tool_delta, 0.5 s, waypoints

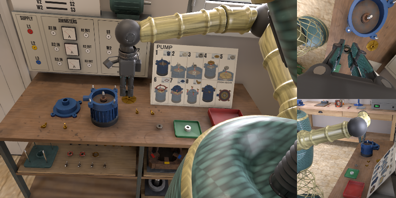R -49 500 689, -1 100 1, -4 -1 100, 21. Base. Camera 693, 5 62 79, 100 -7 0

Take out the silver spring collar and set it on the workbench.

R432473613501499504479 B500500500
